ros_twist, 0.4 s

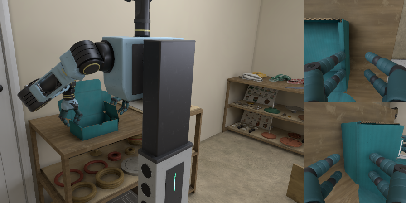R 459 -145 104, 1 66 -75, 1 75 66, 49, tips 18 -33 131, 19 32 131, -19 33 131, -19 -33 131. L 464 141 89, 0 -2 -100, 2 100 -2, 33, tips 18 25 131, 19 -24 131, -19 -25 131, -19 24 131. Base. Camera -687 622 565, 70 -65 -28, -68 -74 2

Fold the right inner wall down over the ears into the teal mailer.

right_twist: {linear: {x: 0.001, y: 0.090, z: -0.023}, angular: {x: -0.61, y: 0.03, z: 0.00}}
right_gripper: {position: 0.051}
right_thumb: {thumb_x: 0.000, thumb_y: 0.000, thumb_z: 0.000}
right_index: {index_x: 0.000, index_y: 0.000, index_z: 0.000}
right_middle: {middle_x: 0.000, middle_y: 0.000, middle_z: 0.000}
right_ring: {ring_x: 0.000, ring_y: 0.000, ring_z: 0.000}
left_twist: {linear: {x: 0.000, y: 0.001, z: 0.000}, angular: {x: 0.00, y: 0.00, z: 0.00}}
left_gripper: {position: 0.037}
left_thumb: {thumb_x: 0.000, thumb_y: 0.000, thumb_z: 0.000}
left_index: {index_x: 0.000, index_y: -0.004, index_z: 0.001}
left_middle: {middle_x: 0.000, middle_y: 0.000, middle_z: 0.000}
left_ring: {ring_x: 0.000, ring_y: 0.000, ring_z: 0.000}
cmd_vel: {linear: {x: 0.000, y: 0.000}, angular: {z: 0.000}}
